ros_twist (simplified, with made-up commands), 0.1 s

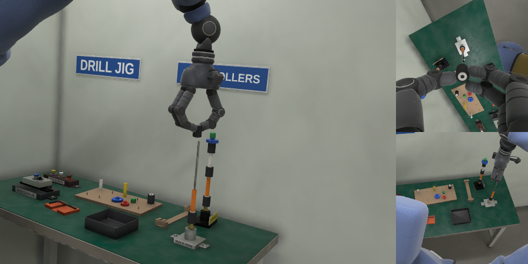R 673 -145 308, 0 1 -100, -99 -10 0, 16, tips 0 -20 158, 15 19 160, -15 17 159. Camera 221 -1060 441, 44 89 -13, 90 -43 9

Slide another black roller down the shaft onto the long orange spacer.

twist: {linear: {x: 0.002, y: -0.023, z: -0.007}, angular: {x: 0.00, y: 0.00, z: 0.00}}
gripper: {position: 0.012}
thumb: {thumb_x: 0.000, thumb_y: 0.000, thumb_z: 0.000}
index: {index_x: 0.000, index_y: 0.000, index_z: 0.000}
middle: {middle_x: 0.000, middle_y: 0.000, middle_z: 0.000}
